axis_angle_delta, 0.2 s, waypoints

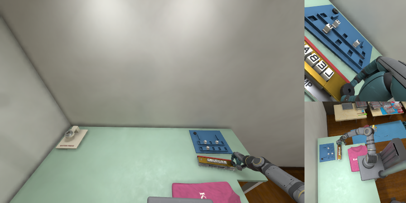R 385 -353 848, 0 0 -100, 99 -12 0, 13, tips 13 20 104, 13 53 105, 6 38 53. Base. Camera 26 161 1576, 81 3 -58, 3 -100 0

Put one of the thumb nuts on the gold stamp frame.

position: 0.0 0.0 -0.1; rotation: -0.80 -0.59 -0.12 0.1; gripper: 0.0; thumb: 0.0 0.5 -0.2; index: 0.1 -0.5 -0.2; middle: 0.0 0.0 0.1
base: 0.0 0.0 0.0
